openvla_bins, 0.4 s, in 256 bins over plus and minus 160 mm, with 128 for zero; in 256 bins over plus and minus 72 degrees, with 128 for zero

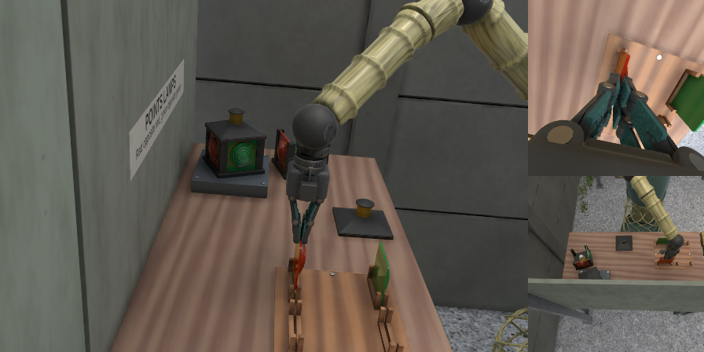R 77 114 1141, -9 91 41, 100 9 1, 3. Base. Camera 1572, 8 -91 -41

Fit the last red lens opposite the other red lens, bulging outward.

137 66 139 128 127 127 0 128 128 128
